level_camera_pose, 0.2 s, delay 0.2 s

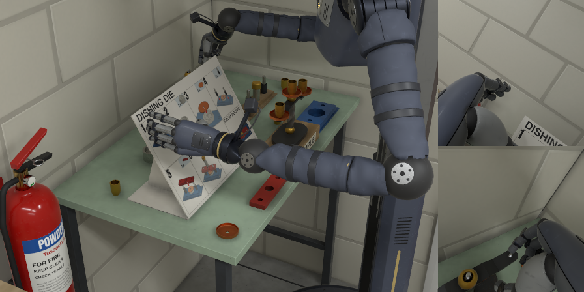R -70 835 1925, -32 94 -5, -14 1 99, 29, tips 15 17 124, 15 77 125, 7 44 74, -10 40 66, -21 39 59. L -108 685 1261, -42 18 89, 88 32 35, 96, tips 15 12 123, 21 -106 124, 4 -106 125, -13 -107 122, -28 -104 102. Base. Camera 989, -1 51 86, 100 2 0
R482709731468594495486501599029t500500500i500500500m500500500r500500500l500500500 L473671565458518589588532535096t500500500i500500500m500500500r500500500l500500500 B500500500

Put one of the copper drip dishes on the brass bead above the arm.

R491717742469595501505500600038t500494500i500506500r500500501
